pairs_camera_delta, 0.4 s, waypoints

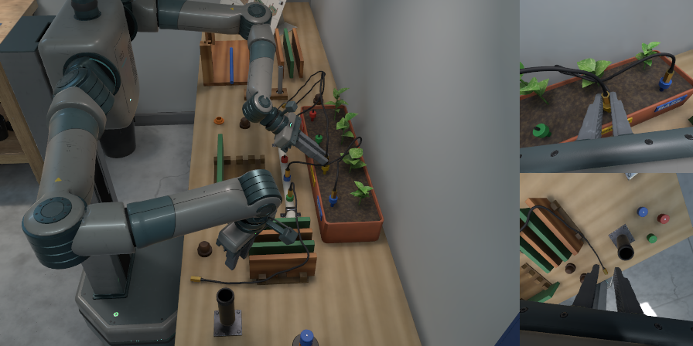R -52 191 1018, -19 60 78, -64 52 -56, 28. L 194 -47 1391, 78 55 29, -21 67 -72, 15. Base. Camera 1055, 0 -73 -68

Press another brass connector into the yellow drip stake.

R: position x=+1 y=+1 z=+0 rotation rx=+0.0 ry=+0.0 rz=+0.0 | L: position x=-1 y=+13 z=+13 rotation rx=+0.1 ry=-0.1 rz=+0.3 grip=-15 | base forward=+0 left=+0 turn_left=+0.0
